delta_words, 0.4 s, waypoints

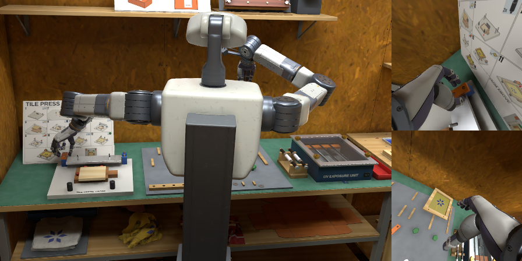R 216 463 1762, 0 100 0, 5 0 100, 96, tips 15 -12 123, 21 106 124, 4 106 125, -13 107 122, -28 104 102. L -573 794 1729, -1 100 -1, 98 1 17, 33, tips 14 -23 124, 23 -71 125, 7 -70 125, -10 -41 64, -22 -40 57. Base. Camera 869, 1 36 93, 100 -4 0

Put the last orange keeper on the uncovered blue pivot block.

R right 0 L right 7 up 17 cw 1 open 15t501512500i500488500m500487500r500500503l500500501
